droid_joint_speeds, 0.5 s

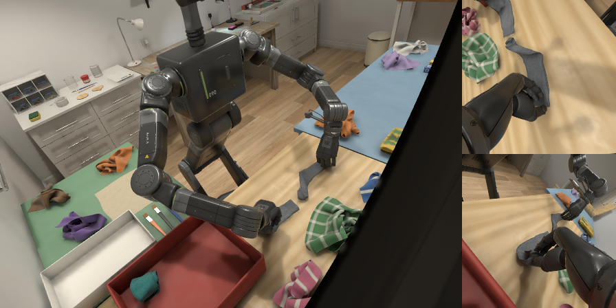R joints 54 41 -62 70 107 -83 -93, 449 -215 862, -3 8 -100, -37 93 9, 0, tips 16 43 123, 21 57 126, 4 54 124, -13 51 122, -27 53 109. L joints 40 41 -54 95 64 -79 -39, 415 208 820, -6 37 -93, -16 91 37, 15, tips 15 -32 125, 21 -62 125, 5 -62 125, -12 -62 122, -28 -65 109. Torso joints 357. Base. Camera 843 -561 1619, -63 44 -64, 68 72 -17

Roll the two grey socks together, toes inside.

[0.07, 0.18, 0.05, 0.60, -0.12, 0.24, 0.81, 1.00, 0.000, 0.000, 0.000, 0.000, 0.000, 0.000, 0.000, 0.000, 0.000, 0.000, 0.000, 0.000, 0.000, 0.000, 0.000, -0.08, 0.24, 0.09, -0.01, 0.15, 0.07, -0.23, 0.83, 0.000, 0.000, 0.000, 0.000, 0.000, 0.000, -0.002, 0.000, 0.000, 0.000, 0.000, 0.000, 0.000, 0.000, 0.000, 0.000, 0.000, 0.000, 0.000]
